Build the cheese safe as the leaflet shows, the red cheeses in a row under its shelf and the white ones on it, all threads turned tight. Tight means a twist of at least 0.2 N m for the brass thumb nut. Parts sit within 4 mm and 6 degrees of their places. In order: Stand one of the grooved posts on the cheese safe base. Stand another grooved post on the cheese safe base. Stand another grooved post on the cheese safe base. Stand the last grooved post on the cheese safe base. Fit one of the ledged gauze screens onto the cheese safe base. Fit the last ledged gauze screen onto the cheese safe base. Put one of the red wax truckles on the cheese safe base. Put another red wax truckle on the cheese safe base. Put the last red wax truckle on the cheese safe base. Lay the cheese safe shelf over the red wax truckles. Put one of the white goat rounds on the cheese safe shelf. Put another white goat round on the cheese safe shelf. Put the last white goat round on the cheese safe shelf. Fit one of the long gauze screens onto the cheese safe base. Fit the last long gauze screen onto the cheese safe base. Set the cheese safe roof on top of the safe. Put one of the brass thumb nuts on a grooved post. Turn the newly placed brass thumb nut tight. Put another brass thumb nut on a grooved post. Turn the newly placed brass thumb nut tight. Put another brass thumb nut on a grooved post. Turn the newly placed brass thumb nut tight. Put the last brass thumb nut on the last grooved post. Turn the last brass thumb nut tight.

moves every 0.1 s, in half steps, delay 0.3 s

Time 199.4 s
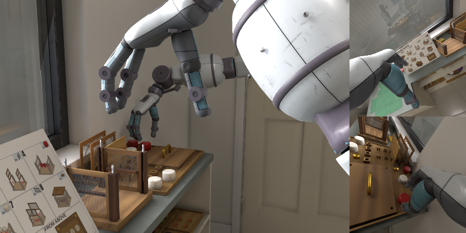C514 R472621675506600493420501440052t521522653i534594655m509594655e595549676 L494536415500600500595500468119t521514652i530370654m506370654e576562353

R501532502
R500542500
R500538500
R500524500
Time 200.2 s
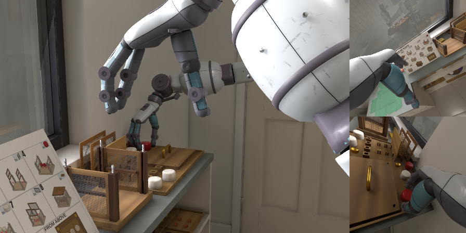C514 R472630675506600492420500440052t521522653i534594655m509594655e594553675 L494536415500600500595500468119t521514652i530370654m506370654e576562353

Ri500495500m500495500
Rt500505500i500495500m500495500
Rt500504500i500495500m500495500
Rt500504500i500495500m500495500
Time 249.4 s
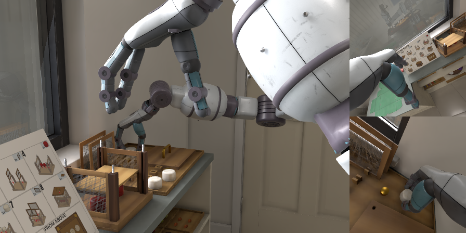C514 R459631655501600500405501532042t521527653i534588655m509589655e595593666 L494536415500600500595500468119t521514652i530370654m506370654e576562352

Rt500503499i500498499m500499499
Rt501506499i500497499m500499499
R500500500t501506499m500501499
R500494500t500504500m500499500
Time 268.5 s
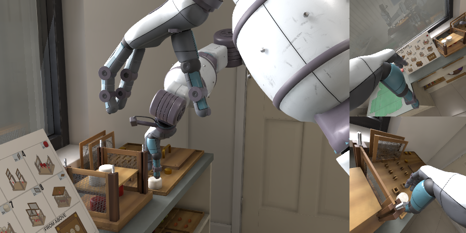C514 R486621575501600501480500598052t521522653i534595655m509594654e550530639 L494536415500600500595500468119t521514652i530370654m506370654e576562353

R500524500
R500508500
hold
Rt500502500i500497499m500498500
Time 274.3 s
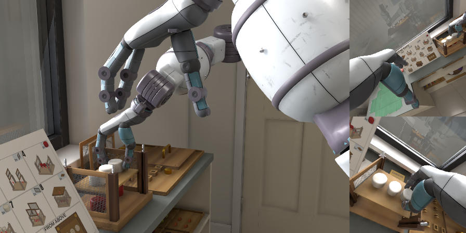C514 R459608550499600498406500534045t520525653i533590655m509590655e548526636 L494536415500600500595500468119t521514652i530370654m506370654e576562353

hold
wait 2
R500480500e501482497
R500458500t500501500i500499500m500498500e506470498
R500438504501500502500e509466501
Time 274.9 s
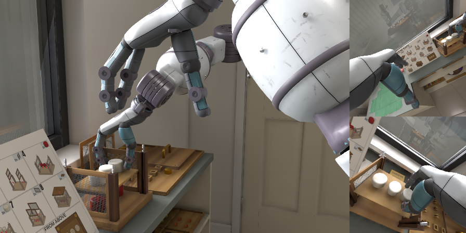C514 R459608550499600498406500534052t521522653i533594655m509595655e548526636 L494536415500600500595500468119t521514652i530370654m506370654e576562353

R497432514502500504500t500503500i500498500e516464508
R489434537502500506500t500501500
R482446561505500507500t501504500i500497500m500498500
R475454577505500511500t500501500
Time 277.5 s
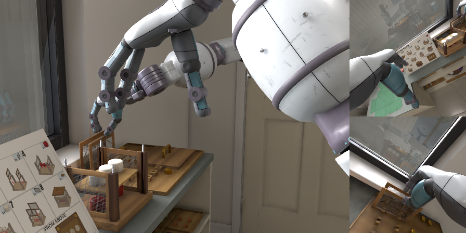C514 R439598609471595510410469532016t521540653i533576654m509576654e572529661 L494536415500600500595500468119t521514652i530370654m506370654e576562353

R500522500
R500506500
hold
Rt500501500m500499500
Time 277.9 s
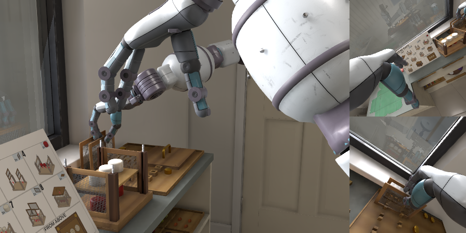C514 R439606609476597509409475532016t521540653i533576654m509576654e570531660 L494536415500600500595500468119t521514652i530370654m506370654e576562353

Rt500505500i500497500m500496500
R500500500
Rt500504500i500496500m500495500
Rt500504500i500496500m500495500
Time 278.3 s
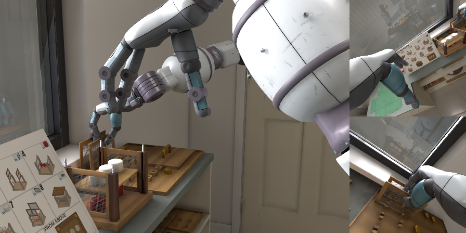C514 R439606609476597509409474532015t521540653i533576654m509576654e570531660 L494536415500600500595500468119t521514652i530370654m506370654e576562353

Rt500504500m500495500
Rt500504500i500496500m500495500
Rt500499500i500496500m499500500
Rm500501500
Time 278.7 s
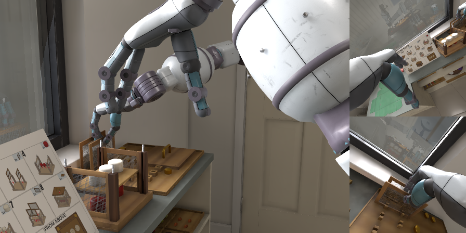C514 R439606609476597509409474532005t521545653i533572654m509570654e570531660 L494536415500600500595500468119t521514652i530370654m506370654e576562353

Rt500503499i500500499m500497499
Rt501510497i499499499m500495498
Rt501516495i499496498m499492497
Rt502516495i499494498
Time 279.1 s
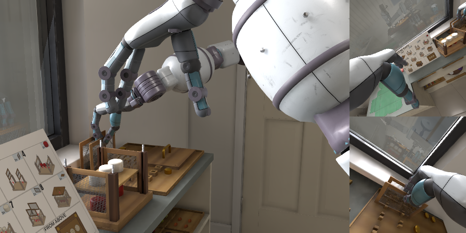C514 R439606609476597509409474532003t521545654i534568655m509569655e570531660 L494536415500600500595500468119t521514652i530370654m506370654e576562353

R502500499m499492496
R504498498t502514496
R504492498
R502486499
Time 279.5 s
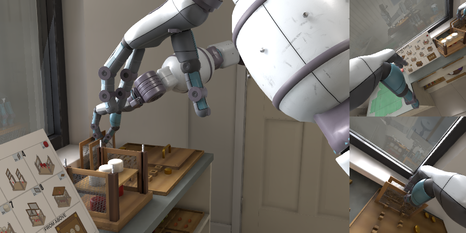C514 R439606609476597509409474532000t521548653i533568654m509568655e570531660 L494536415500600500595500468119t521514652i530370654m506370654e576562353

R500484500
R500486500
R500490500
hold
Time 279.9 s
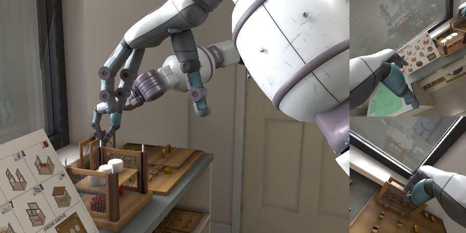C514 R440605609476597509409474532000t521548653i534568654m509568655e570531660 L494536415500600500595500468119t521514652i530370654m506370654e576562353

hold
hold
R500478500
R499450498e504472498
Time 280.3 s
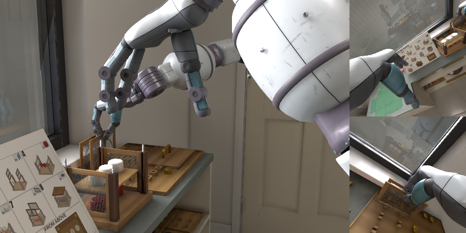C514 R440602609476597509409474532000t521548653i534568654m509568655e571530660 L494536415500600500595500468119t521514652i530370654m506370654e576562353

R499420498499500498500e507454495
R500404494500500496500e505448491
R498390486500500496500e500444485
R499390472498500494500e495442478
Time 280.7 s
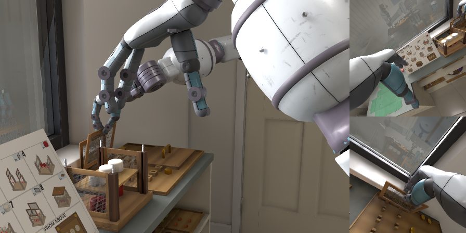C514 R440596608476597509409475532000t522548653i534568654m509567654e571527660 L494536415500600500595500468119t521514652i530370654m506370654e576562353

R496390452498502494500e487440469
R496406432497502493500e474448459
R495426409497500493500e464456450
R495448396500500494500e456460440
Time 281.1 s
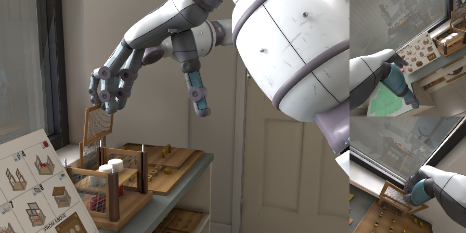C514 R440570603480598508408479533000t522548653i534568654m509567654e571512656 L494536415500600500595500468119t521514652i530370654m506370654e576562353

R493472386500500494500e449472434
R493486382498500494500e448478430
R495496381498500494500e446484427
R494500384498500494500e448488426
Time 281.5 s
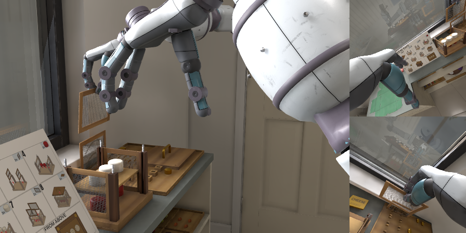C514 R439558581485599506407484533000t522548653i534568654m509567654e562504643 L494536415500600500595500468119t521514652i530370654m506370654e576562353

R494506386498500494500e450494425
R496512394498500496500e456496429
R496520422499500498500t500513495e467502446
R498524453
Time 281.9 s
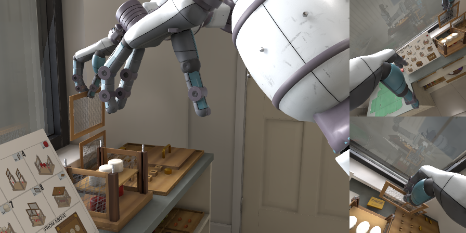C514 R438558559489599505407488534000t522548653i534568654m509567654e554502632 L494536415500600500595500468119t521514652i530370654m506370654e576562353

R499520481
R500506494498500501500
hold
hold
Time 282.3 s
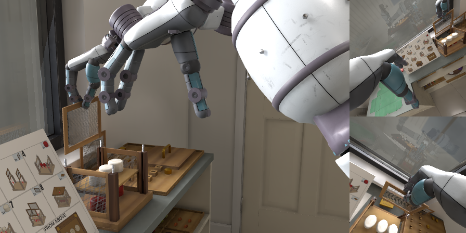C514 R437562544490599505406489534000t521548653i534568654m509567654e546502619 L494536415500600500595500468119t521514652i530370654m506370654e576562353

hold
hold
R499504503497496497500
R499510503496492495500
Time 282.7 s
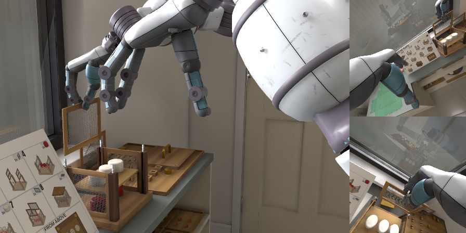C514 R438562544490599504407489534000t521548653i534568654m509567654e546503619 L494536415500600500595500468119t521514652i530370654m506370654e576562353

R501518502497492497500
R499520498497496499500
R499520498
R499518498
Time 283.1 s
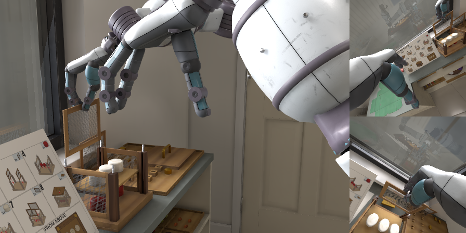C514 R437565544492600502405492530000t521548653i534568654m509567654e546505621 L494536415500600500595500468119t521514652i530370654m506370654e576562353

R502512499
hold
R501500502
hold
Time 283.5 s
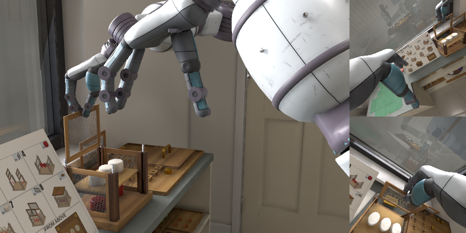C514 R437568543493600501405493530000t521548653i534568654m509567654e545507622 L494536415500600500595500468119t521514652i530370654m506370654e576562353

hold
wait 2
R500502500
R500504500
R500504500
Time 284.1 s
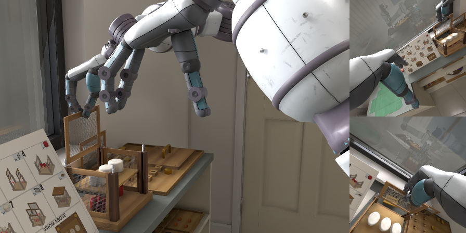C514 R438568544492600501405493530000t521548653i534568654m509567654e545507622 L494536415500600500595500468119t521514652i530370654m506370654e576562353

R500504500
R500506500e503496501
R500506500
R500504500
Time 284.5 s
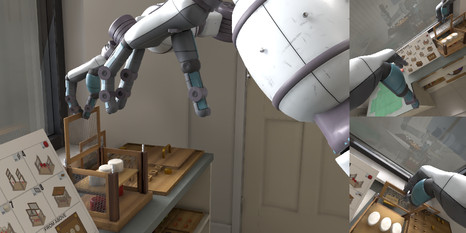C514 R437569544492600501405493530000t521548653i534568654m509567654e545508622 L494536415500600500595500468119t521514652i530370654m506370654e576562353

R500504500500498500500
hold
hold
R500500500m500494498
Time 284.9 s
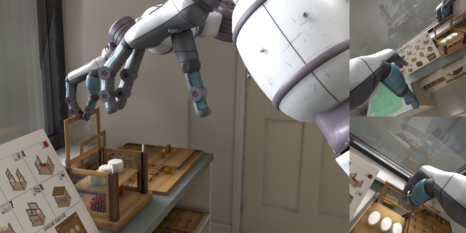C514 R437570544492600501405492529000t521548653i534568654m509567654e545507622 L494536415500600500595500468119t521514652i530370654m506370654e576562353

R500506500
R500528500
R500554500
R498570501e491532504
R498576501e489532500
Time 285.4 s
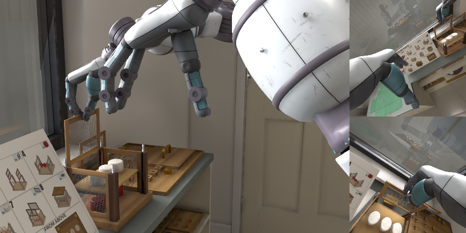C514 R437571544492600501405492529000t521548653i534568654m509567655e545508622 L494536415500600500595500468119t521514652i530370654m506370654e576562353

R500574500e493530503
R500574500e489536500
R500562500e491530499
R502558499e494526500
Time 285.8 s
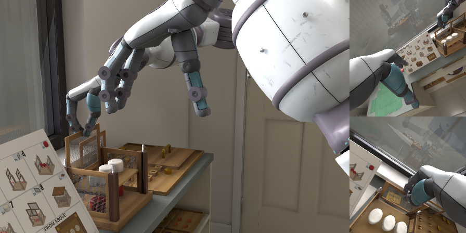C514 R437584544492600501405492529000t521548653i534568654m509567655e543514622 L494536415500600500595500468119t521514652i530370654m506370654e576562353

R500540500
R500526500t500510497i499496499m499495498
R500512500t500503499i500498499m500498499
Rt500499500i500501500m500501500
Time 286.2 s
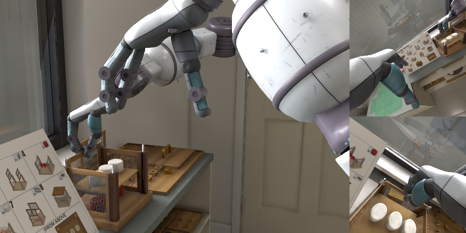C514 R437598544492600501405492529000t521548653i534568654m509567655e541521622 L494536415500600500595500468119t521514652i530370654m506370654e576562353

hold
R500502500t500499500i500501500m500501500
Ri500501500m500501500
Rt500497500i500503500m500503500
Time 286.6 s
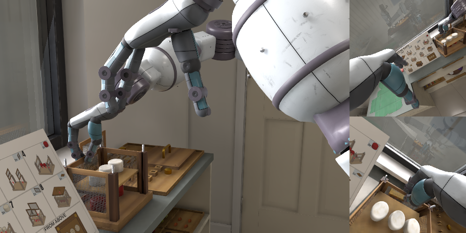C514 R437602544492600501405492529002t521546653i534569654m510568655e541523622 L494536415500600500595500468119t521514652i530370654m506370654e576562353

Rt500493500i500507500m500508500
hold
Rt500496500
hold
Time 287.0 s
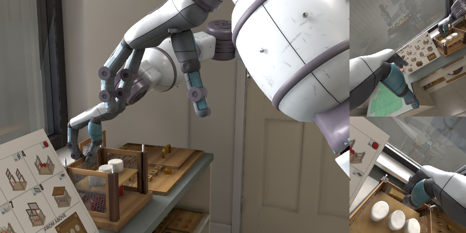C514 R437602544492600501405492529006t521544653i534571654m510570655e541523622 L494536415500600500595500468119t521514652i530370654m506370654e576562353

hold
hold
hold
R500482500
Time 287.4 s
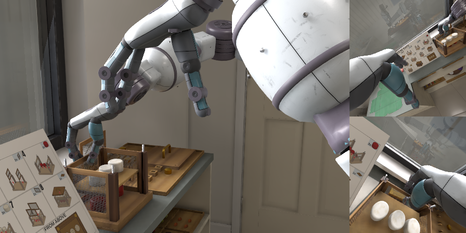C514 R437602544492600501405492529017t521539653i534577654m510576655e541523622 L494536415500600500595500468119t521514652i530370654m506370654e576562353

R500462504
R498448520
R497448540e520472522
R493458574e529478540
R489472601501502497500e537490554
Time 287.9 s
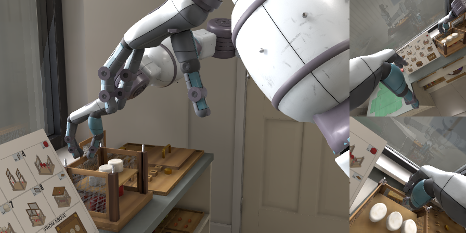C514 R437597544492600501405492529017t521539653i534577654m510577655e541521623 L494536415500600500595500468119t521514652i530370654m506370654e576562353

R489486617e539502560
R487494617499502498500e538506556
R487498617499502498500e539506553
R488498615501502497500t500501500e534510547
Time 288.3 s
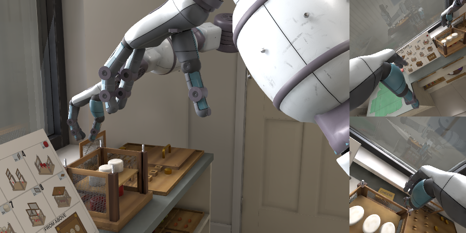C514 R435588565493600501405493530017t521539653i534577654m510577655e549517634 L494536415500600500595500468119t521514652i530370654m506370654e576562353

R488502615i500499500e533512543
R488510613502502499500e531514539
R489520610502504499500e527518534
R491528599e524524531
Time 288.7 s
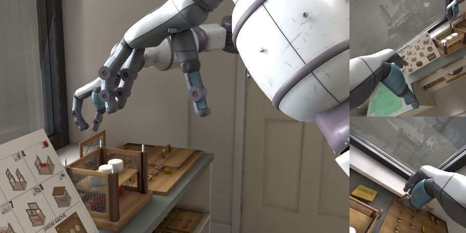C514 R433589590495600501405495531016t521540653i534576654m510577655e557519645 L494536415500600500595500468119t521514652i530370654m506370654e576562353

R494540569e510526520
R494538539e505520511
R498526516502500499500
R500512504
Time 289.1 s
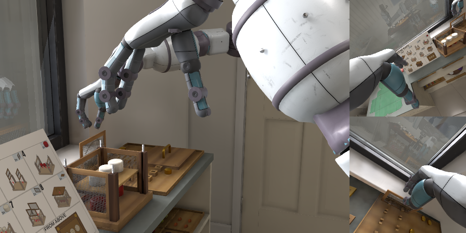C514 R431593609496600502406496533016t521540653i534576654m510577655e561523650 L494536415500600500595500468119t521514652i530370654m506370654e576563353

hold
hold
hold
R500516500
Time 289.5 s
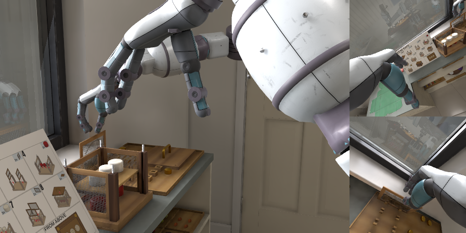C514 R431598612496600503406496532016t521540653i534576654m510577655e562526651 L494536415500600500595500468119t521514652i530370654m506370654e576562353

R502532499
R502540499
R500534500
R500522500
hold
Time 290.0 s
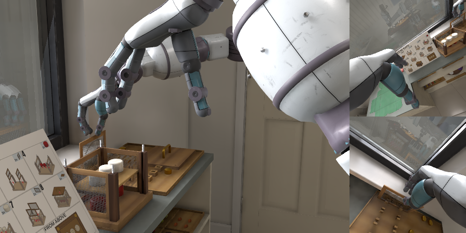C514 R431602612496600503406496532016t521540653i534576654m510577655e561528652 L494536415500600500595500468119t521514652i530370654m506370654e576562353

hold
Rt500502500m499497499
Rt500505500i500497500m499494499
hold
